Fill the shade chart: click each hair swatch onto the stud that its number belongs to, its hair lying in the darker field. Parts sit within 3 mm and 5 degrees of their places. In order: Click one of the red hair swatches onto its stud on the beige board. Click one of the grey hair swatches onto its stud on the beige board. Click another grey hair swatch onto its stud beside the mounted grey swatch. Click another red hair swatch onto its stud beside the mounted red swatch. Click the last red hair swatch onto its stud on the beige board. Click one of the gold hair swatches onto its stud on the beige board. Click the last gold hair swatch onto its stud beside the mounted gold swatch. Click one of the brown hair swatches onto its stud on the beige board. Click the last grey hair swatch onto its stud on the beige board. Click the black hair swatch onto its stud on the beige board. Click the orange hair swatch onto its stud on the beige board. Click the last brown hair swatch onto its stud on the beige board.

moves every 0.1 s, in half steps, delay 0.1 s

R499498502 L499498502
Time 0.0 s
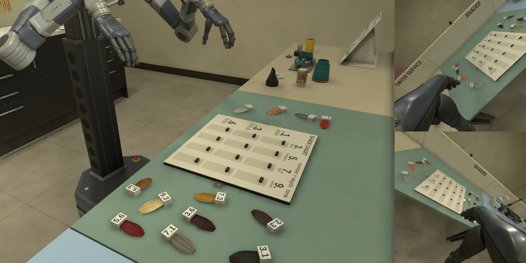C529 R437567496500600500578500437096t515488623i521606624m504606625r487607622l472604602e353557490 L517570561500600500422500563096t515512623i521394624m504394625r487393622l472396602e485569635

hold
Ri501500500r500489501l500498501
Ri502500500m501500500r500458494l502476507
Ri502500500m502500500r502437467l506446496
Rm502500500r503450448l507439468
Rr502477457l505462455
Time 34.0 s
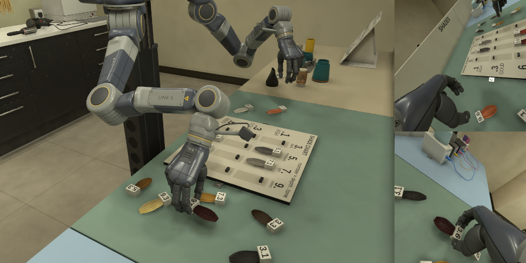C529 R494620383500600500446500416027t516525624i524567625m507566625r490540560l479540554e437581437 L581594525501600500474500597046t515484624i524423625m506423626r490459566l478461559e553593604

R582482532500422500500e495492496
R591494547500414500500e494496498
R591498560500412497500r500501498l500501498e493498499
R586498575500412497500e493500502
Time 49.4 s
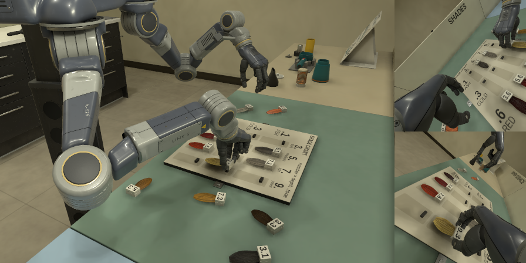C529 R519622425500600499548501588027t515525625i523567625m506567626r490543556l478542551e448581354 L546594501501600500433500575046t515484624i524423625m506423626r490459566l478461559e485593559

R497514500t500498500i500502500m500502500
R498506499t500497500i500503500m500503500
R498500499t500496500i500504500m500504500
R497492500t500496500i500505500m500505500r500498504l500498504
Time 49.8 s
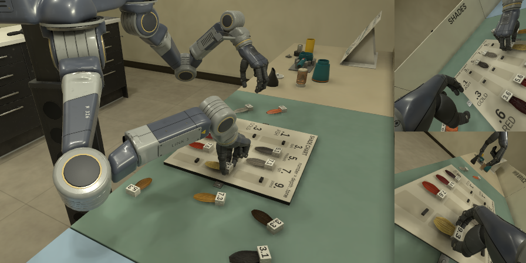C529 R519625425500600499548501588033t515522625i524570625m506570626r490543556l478542551e447582355 L546594501501600500433500575046t515484624i524423625m506423626r490459566l478461559e485593559

R497474500i500503500r500499503l500499503
R497462497501502498500r500498507l501498506e506482490
R487472481r500499504
R477492465502502501500m500500499r500500504l500500503
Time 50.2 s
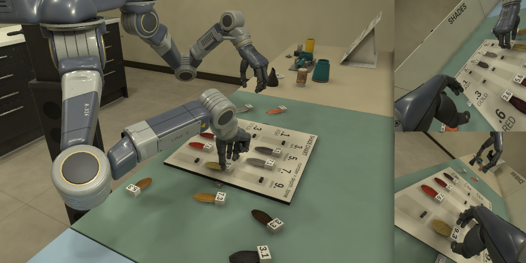C529 R518620424501600500549500587040t515519625i524574625m506574626r490541561l479539556e448580354 L546594501501600500433500575046t515484624i524423625m506423626r490459566l478461559e485593559

R482514472t500501500r500500502l500500502
R492528491r500500502l500500502
R500534500
R498540499m500501501r500499501
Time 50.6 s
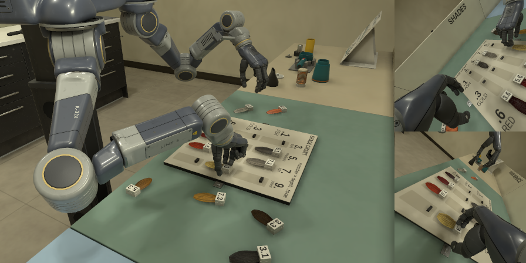C529 R516622421501600502549498587037t515520625i524572624m506572624r490541565l478539559e441582353 L545594501501600500433500575046t515484624i524423625m506423626r490459566l478461559e485593559

R498544496m500503502r500499501
Ri500505503
R496524492i501507503m501506503r500500501
R496506492i501508504m501508504
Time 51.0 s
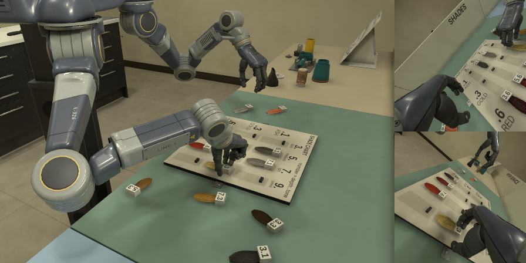C529 R516622421502600503549496587036t515520625i523571624m506571624r490540566l478539559e440583354 L545594501501600500433501575046t515484624i524423625m506423626r490459566l478461559e485593559

R498504496i501508503m501507503
R498506499
Rm500505502
hold
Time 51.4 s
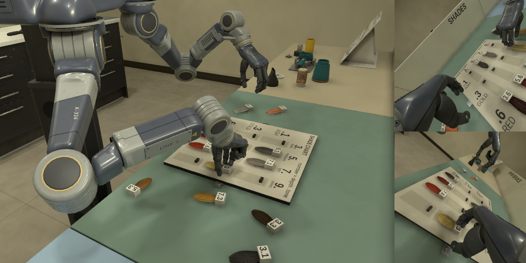C529 R515622420501600502549498587039t515520625i524573626m507574626r490540566l478539559e441582353 L545594501501600500434500575046t515484624i524423625m506423626r490459566l478461559e485593559

R500506500t500498500i500508500m500506501
R498494496497498500500t500496500i500510500m500508501e506486492
R497480485497496500500t500497500m500508501
R492470462497490500500i500500499m500502499
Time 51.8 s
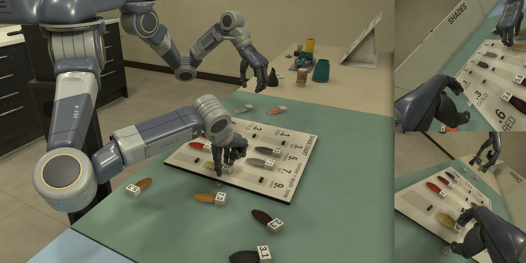C529 R515621419501600501548499588048t515518625i524581626m507580627r490540566l478539559e441581353 L546594501501600500433500575046t515484624i524423625m506423626r490459566l478461559e485593559

R488472443500484500500i500496499m500497499
R485490428500480500500i500495499m500496499
R484508422500478500500
R485526433500482500500
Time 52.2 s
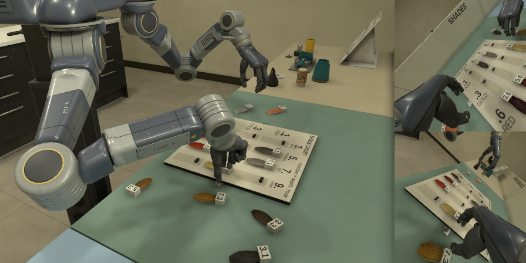C529 R513617406501600500537500593047t515517625i524578625m507579626r490540566l478539559e437577350 L546594501501600500433500575046t515484624i524423625m506423626r490459566l478461559e485593559

R490536453500486500500m500499500e487500500
R493528474499492502500e497498500
R497512487499496502500
hold
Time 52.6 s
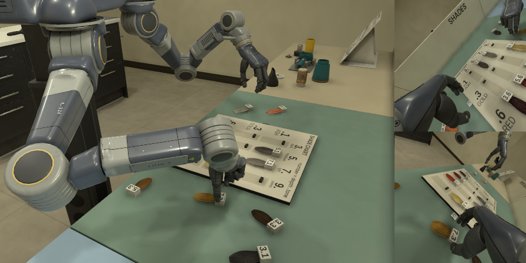C529 R511623396500600500528500596046t515517625i524577625m507577626r490540566l478539559e433577350 L546594501501600500433500575046t515484624i524423625m506423626r490459566l478461559e485593559

R497500500
hold
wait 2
R500512503
R500526503498502499500t500504500i500496500m500495500
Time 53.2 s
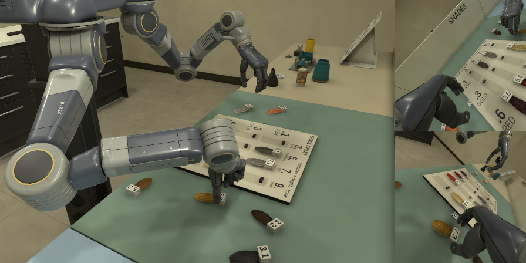C529 R511623396500600500528500596046t515517625i524577625m507577626r490540566l478539559e433577350 L546594501501600500433500575046t515484624i524423625m506423626r490459566l478461559e485593559

R500524503t500505500i500495500
R499514502t500505500m500494500
Rt500505500i500496500m500494500
Rt500505500i500496500m500494500
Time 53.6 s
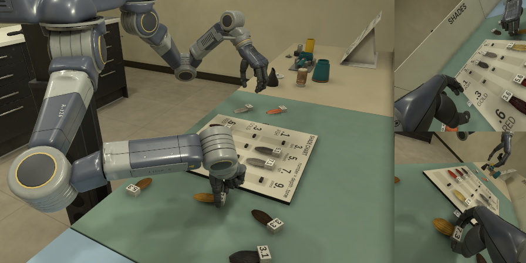C529 R512628396500600500529500596037t515521625i524573625m507572626r490540566l478539559e433579351 L546594501501600500433500575046t515484624i524423625m506423626r490459566l478461559e485593559

Rt500505500i500496501m500494500
Rt500500499i500496500m500499499
Ri500495500
Rm500500499
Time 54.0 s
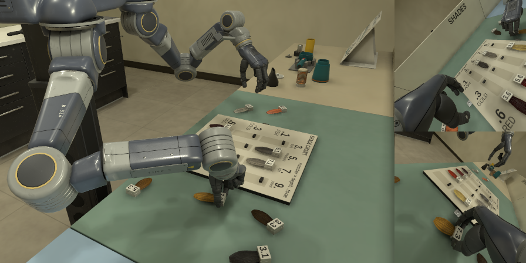C529 R511628396500600500529500596030t515523625i524569626m507568626r490540566l478539559e433579351 L546594501501600500433500575046t515484624i524423625m506423626r490459566l478461559e485593559

Rt500510498i499497499m500495499r500500499
Rt501519496i499494498m499492498r500500497l501500497
Rt502524494i499491497m499490497
Rt502521494m499489496r500500497
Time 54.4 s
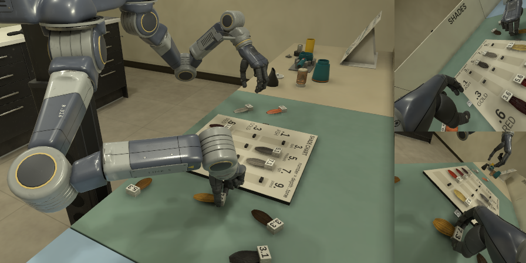C529 R511628396500600500529500596028t515524624i524567625m506567625r490540565l479539559e433579351 L546594501501600500433500575046t515484624i524423625m506423626r490459566l478461559e485593559

R500496500t502520495i499490497r500500497l501500498
R500474503l501500498
R501452508r500500497l500500498
R507446526500504500500r500500497l500500498e520478488
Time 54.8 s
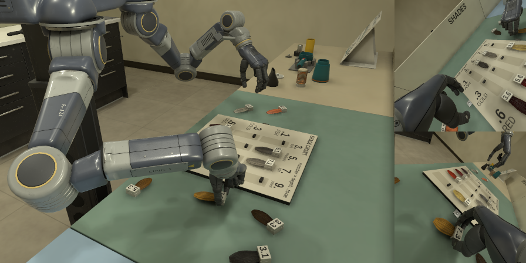C529 R512624397500600500529500596027t515525624i524567625m506567625r490540561l479539555e434578350 L546594501501600500433500575046t515484624i524423625m506423626r490459566l478461559e485593559

R516452550500508500500e533482491
R527468577500510500500t502521494r500501497l500501498e552492500
R533484598500514500500e568500510
R535494608500516500500e575502516
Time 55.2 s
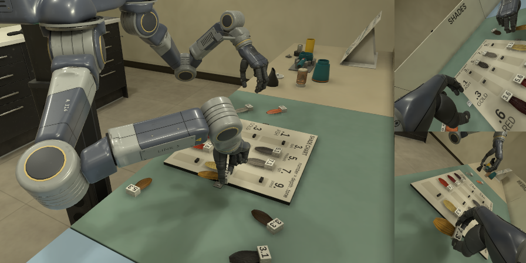C529 R515616407500600499534500594027t515525624i524567625m506566625r491540558l479540553e441575349 L546594501501600500433500575046t515484624i524423625m506423626r490459566l478461559e485593559

R535498608501516498500e579504524
R533502598501514498500r499501499l500501499e575506529
R529506587501512498500e570506532
R522512568501510498500
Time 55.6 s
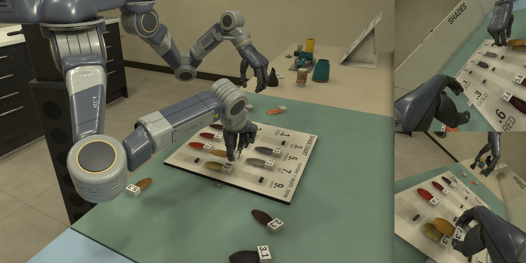C529 R523616429500600499544501590027t515525624i524567625m506566625r490541557l479541552e458576354 L546594501501600500433500575046t515484624i524423625m506423626r490459566l478461559e485593559

R514514548501508498500r500502499
R507510526
R503506513500502500500
hold
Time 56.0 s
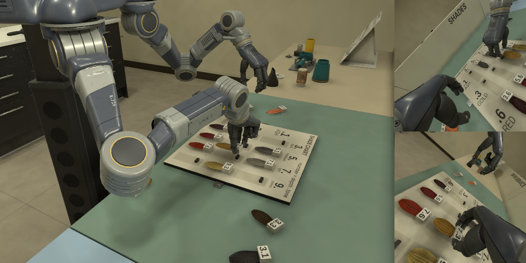C529 R527619441500600500549500587027t515525624i524567625m506566625r490543556l478541551e466577359 L546594501501600500433500575046t515484624i524423625m506423626r490459566l478461559e485593559

hold
hold
hold
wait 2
R497512500501500496500
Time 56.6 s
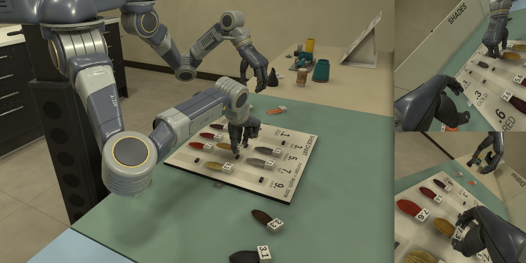C529 R528619441500600500549500587027t515525624i524567625m506566625r490543556l478541551e466578359 L546594501501600500433500575046t515484624i524423625m506423626r490459566l478461559e485593559

R499526502502498494500t502516496i499493498m500492497
R499528502t500505499i500498499m500497499
R497522500t500499500i500501500m500501500
R497514500t500498500i500502500m500502500
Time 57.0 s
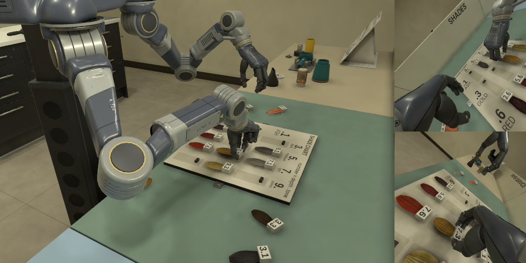C529 R528624441502600501548498587028t515524624i524567625m506567625r490543556l478541551e464580360 L546594501501600500433500575046t515484624i524423625m506423626r490459566l478461559e485593559

R498506499t500497500i500503500m500503500
R498498499t500496500i500504500m500504500
R497492497i500505500m500505500r500498504l500500503
R498474499t500498500l500499503
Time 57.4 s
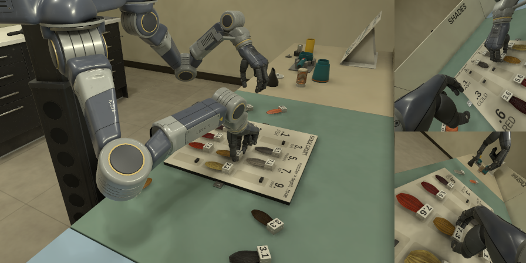C529 R528625441502600501549498587036t515520624i524571625m506571625r490543556l478541551e463581360 L546594501501600500433500575046t515484624i524423625m506423626r490459566l478461559e485593559

R497462497499500502500r500498507l501498506e513476490
R487472481r500500504
R477492465499502502500r500500504l500500503
R482514472l500500502
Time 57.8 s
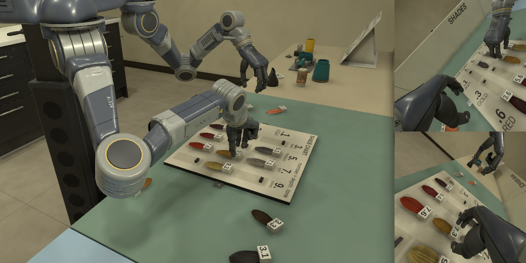C529 R526619438502600500549499587040t515519624i524574625m506574625r490541563l479539557e464578358 L546594501501600500433500575046t515484624i524423625m506423626r490459566l478461559e485593559

R491530489t500501500r500500502l500500502
R498536499
R498538499r500499501
R498542496m500503501r500499501
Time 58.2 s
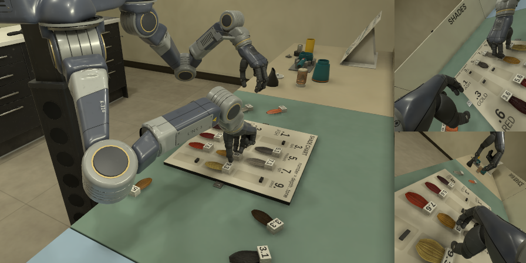C529 R525622437503600502549497587037t515520624i524571624m506571624r490541565l478539559e458580357 L545594501501600500433501575046t515484624i524423625m506423626r490459566l478461559e485593559

Ri500504502m501505502
R496522492i500506503m501506503
R495504493m501507504
R497502497i500506503m501506503
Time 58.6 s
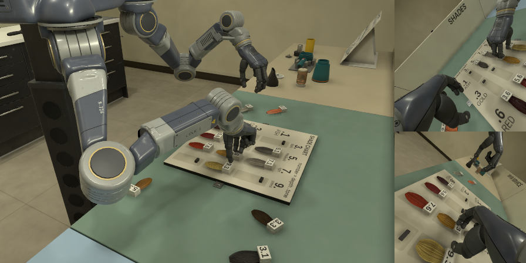C529 R524622436502600502549497587038t515520624i524573625m506573625r490540566l478539559e458581357 L546594501501600500433500575046t515484624i524423625m506423626r490459566l478461559e485593559

Rm501505502
hold
Rm500504501
R500504500t500497500i499507500m500506501
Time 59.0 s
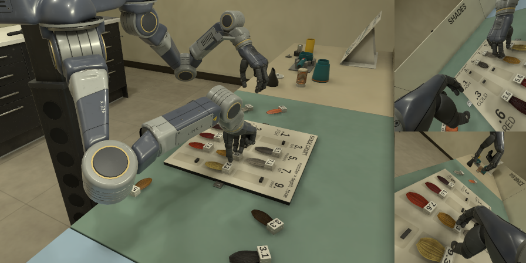C529 R524622436502600501549498587039t515520624i524574626m507575626r490540566l478539559e458580357 L545594501501600500434500575046t515484624i524423625m506423626r490459566l478461559e485593559

R502492494i499509500m500507501e509486495
R506478484499504502500t500497500m500507500e506480490
R509470461499508502500i501500499m500501499
R514472436500514500500i501496499m500497499
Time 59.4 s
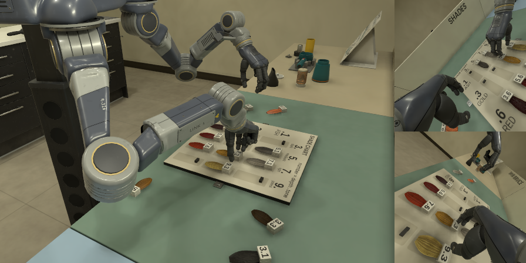C529 R526618432501600500552500586049t515517624i523581626m507582626r490540566l478539559e458577355 L546594501500600500433500575046t515484624i524423625m506423626r490459566l478461559e485593559

R522480411500520500500m500496499
R526490397500522500500e460488479
R528496388500524500500i500499500e460488482
R528498385498524499500e466492487
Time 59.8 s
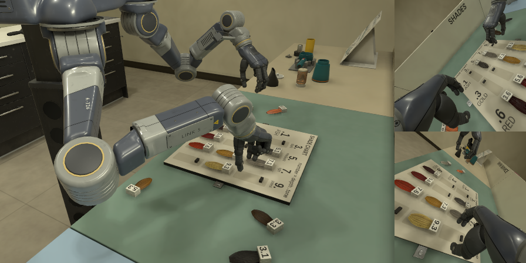C529 R531615413501600500563499578046t515517624i524578625m507578625r490540566l478539559e452576352 L546594501501600500433500575046t515484624i524423625m506423626r490459566l478461559e485593559

R527500387498524499500e472492490
R525500388500524500500
R523508394500522500500
R518518406500518500500
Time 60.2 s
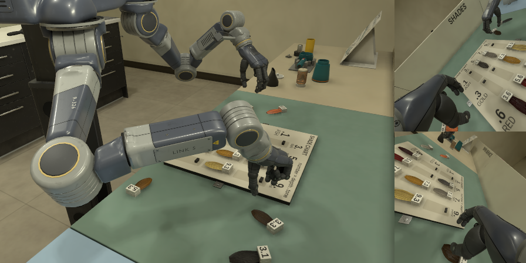C529 R537616388501600500576499565046t515516624i524577625m507578625r490540566l478539559e445574349 L546594501501600500433500575046t515484624i524423625m506423626r490459566l478461559e485593559

R513530428498514499500
R510534448497510500500e500506503
R506526471499506502500e502500501
R502512488500504500500
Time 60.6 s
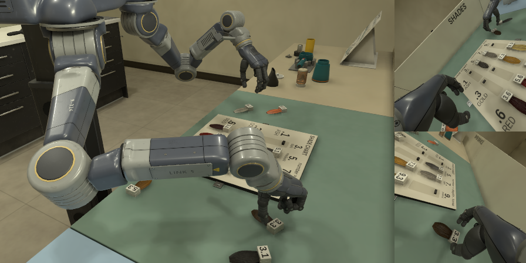C529 R540623373500600500582500557046t515516624i524577625m507578625r490540566l478539559e443576350 L546594501501600500433500575046t515484624i524423625m506423626r490459566l478461559e485593559

hold
R499500502498500499500
R499498502
hold
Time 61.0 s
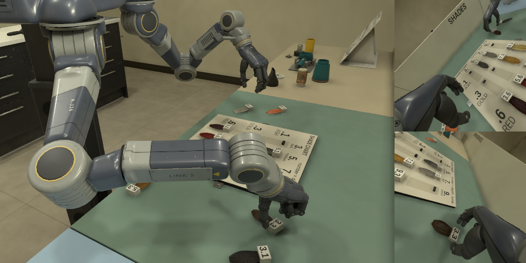C529 R540623373501600500583500556046t515516624i524577625m507578625r490540566l478539559e443576350 L546594501501600500433500575046t515484624i524423625m506423626r490459566l478461559e485593559

hold
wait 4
R500512500
R502524501502500501500t500504500i500496500m500496500
R502524501t500505500i500495500m500495500
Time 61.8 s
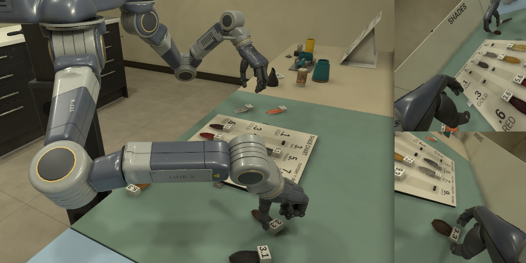C529 R540625373501600500583500556046t515517624i524577625m507578625r490540566l478539559e443576350 L546594501501600500433500575046t515484624i524423625m506423626r490459566l478461559e485593559

R499514502i500495500m500495500
R499506502t500504500i500495500m500495500
Rt500504500i500495500m500495500
Rt500504500i500495500m500495500
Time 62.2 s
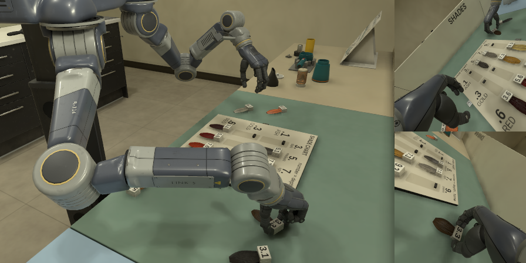C529 R541628373500600500583500556034t515522624i524570625m507571625r490540566l478539559e444578351 L546594501501600500433500575046t515484624i524423625m506423626r490459566l478461559e485593559

Rt500504500i500495500m500495500
Rt500499500i500499500m500495500
Rt500507498i499497499m500497499
R497498500t501516496i499494498m499495497r500500497l501500498
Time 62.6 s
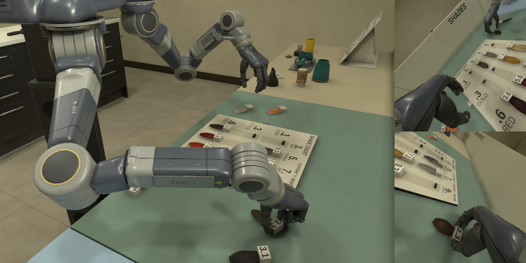C529 R541628373500600500583500556030t515522625i524567626m507567626r490540566l478539559e444578351 L546594501501600500433500575046t515484624i524423625m506423626r490459566l478461559e485593559

Rt502523494i499491498m499493497
Rt502520495m499492497r500500497l501500497
Rt502520495i499490497m500491497r500500497
R499494502i499489497l500500498 L497500503
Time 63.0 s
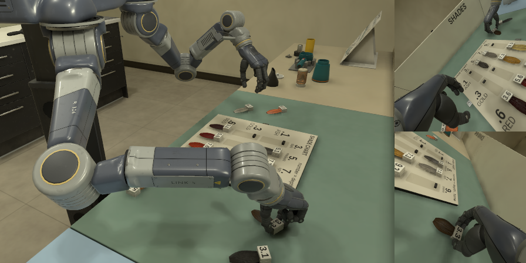C529 R541628373500600500583500556027t515525624i524567626m506567625r490540563l479539557e443578351 L546594501501600500433500575046t515484624i524423625m506423626r490459566l478461559e485593559

R499474504r500500497l500500498 L501510514500504500500
R498450512 L504524529499508502500
R500444534500496500500r500501497l500501498e513472487 L507542550499514502500
R502452564499492502500 L509556570500518500500
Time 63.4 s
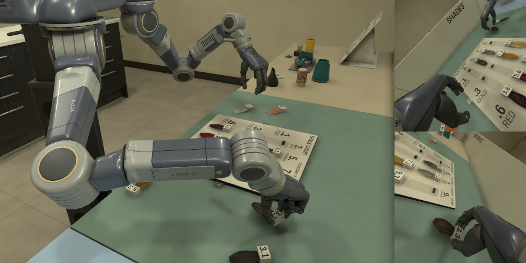C529 R541621374500600500582499557027t515525624i524567625m507567625r490540559l479540554e444576350 L546598505500600500437500577046t515484624i524423625m506423626r490459566l478461559e483594559

R505470600499488502500r500501498l500501498 L510566584500522500500
R507484626500484500500e549496510 L512570591500524500500
R507494636501482498500r499501498l500501498e558498515 L514564587500524500500
R507496636500482500500e565500523 L510552579501522498500
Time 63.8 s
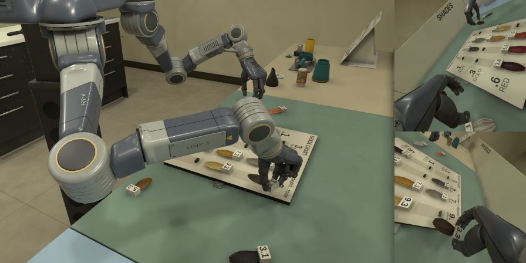C529 R542615397500600500576500565027t515525624i524567625m507567625r490541557l478541552e451573350 L549613523499600499450500587046t515484624i524423625m506423626r490459566l478461559e474598561

R504498636500482500500e571500531 L506544562501518498500
R504500636501482498500r500502499e576498537 L503538544501512498500
R504500633501482498500e578498544 L501526524500506500500
R505498632500484500500e582498555 L499512510
